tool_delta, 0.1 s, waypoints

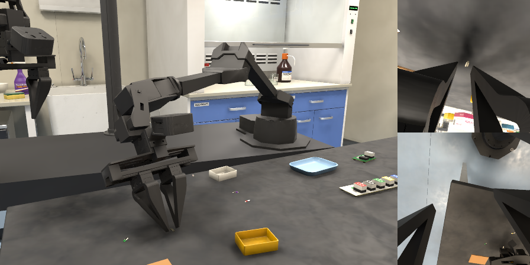R -319 105 549, 1 100 -3, 58 2 81, 66. L -41 243 434, 35 83 -44, 78 1 63, 16. Camera 259, 0 24 97, 100 0 0

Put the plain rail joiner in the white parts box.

R499500500500500501500 L500500499500501500494
